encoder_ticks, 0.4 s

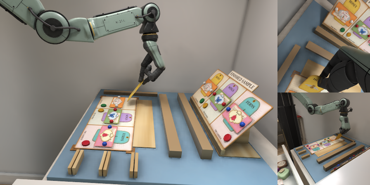R joints -3 41 65 -9 -103 31, 701 33 132, -48 17 -86, 73 -48 -49, 0, tips 20 48 149, 22 64 151, 8 52 82, -13 49 73. Torso joints 667. Camera 440 -684 378, 30 88 -37, 95 -31 4
2010,2510,2786,1940,881,2398,0,20,48,149,22,64,151,8,52,82,-13,49,73,667

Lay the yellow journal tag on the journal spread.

2014,2485,2807,1960,898,2367,0,21,54,147,22,59,149,8,52,83,-13,49,73,667
